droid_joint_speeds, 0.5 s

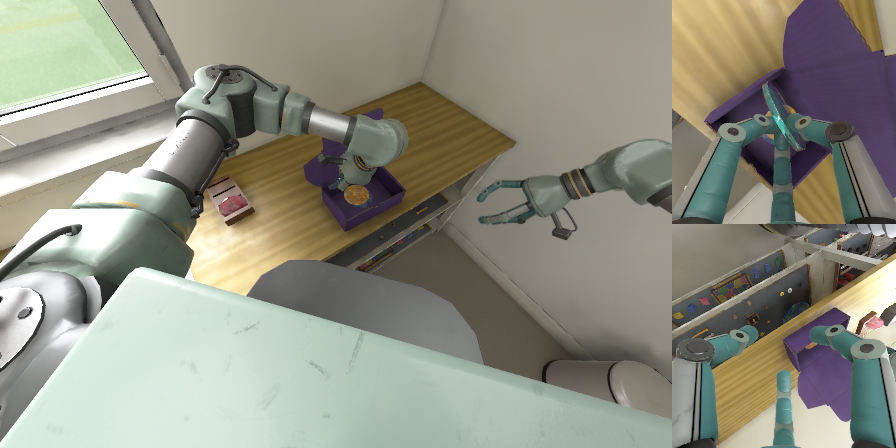R joints 74 59 -82 87 139 -83 -45, 504 -281 179, -2 58 -82, 4 82 57, 62, tips 0 -39 147, 34 20 146, -34 19 146. L joints 87 16 -103 101 105 -121 -6, 530 106 170, 33 36 -87, 61 63 49, 4, tips 0 13 146, 7 -6 144, -6 -6 145. Torso joints 424. Base. Head 15 59. Camera 92 16 664, 49 13 -86, 26 -97 0

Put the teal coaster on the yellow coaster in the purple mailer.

[0.01, 0.00, 0.00, 0.01, 0.00, 0.00, 0.02, 0.56, 0.000, 0.000, 0.000, 0.000, 0.000, 0.000, 0.000, 0.000, 0.000, -0.26, -0.27, 0.11, -0.65, -0.38, 0.18, -0.43, 1.00, 0.000, 0.000, 0.000, 0.000, 0.000, 0.000, 0.000, 0.000, 0.000, -0.002, 0.000, 0.000, 0.000, 0.00, 0.00]
